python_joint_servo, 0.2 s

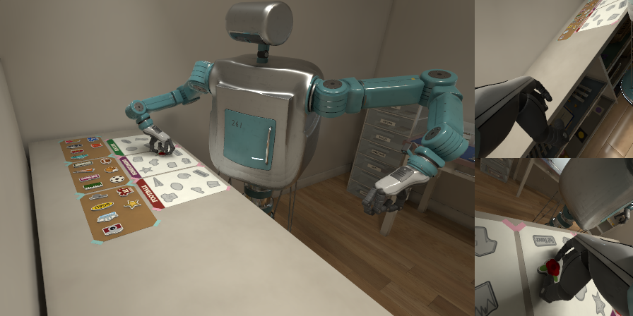R joints -49 42 47 121 94 -100 -112, 138 -420 -1, 0 0 -100, -29 96 0, 22, tips 17 21 107, 17 71 108, 6 45 62. L joints 79 125 -87 124 125 -48 -59, 273 459 132, 0 0 -100, -77 64 0, 28, tips 16 -17 107, 16 -76 107, 6 -44 75. Torso joints 260. Base. Camera 983 429 535, -80 -44 -41, -51 86 7
right.servo_j([-0.856, 0.733, 0.818, 2.113, 1.639, -1.744, -1.952])
right.gripper.move(0.022)
right.move_thumb(0.017, 0.021, 0.107)
right.move_index(0.017, 0.071, 0.108)
right.move_middle(0.006, 0.045, 0.062)
left.servo_j([1.379, 2.188, -1.517, 2.164, 2.183, -0.831, -1.023])
left.gripper.move(0.028)
left.move_thumb(0.016, -0.017, 0.107)
left.move_index(0.016, -0.076, 0.107)
left.move_middle(0.006, -0.044, 0.075)
torso.move(0.260)
base.move(0.000, 0.000, 0.000)

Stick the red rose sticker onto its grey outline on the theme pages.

right.servo_j([-0.850, 0.735, 0.799, 2.101, 1.629, -1.736, -1.964])
right.gripper.move(0.007)
right.move_thumb(0.016, 0.028, 0.104)
right.move_index(0.018, 0.062, 0.105)
left.servo_j([1.378, 2.188, -1.515, 2.165, 2.182, -0.831, -1.021])
left.move_thumb(0.017, -0.017, 0.106)
left.move_index(0.016, -0.077, 0.107)
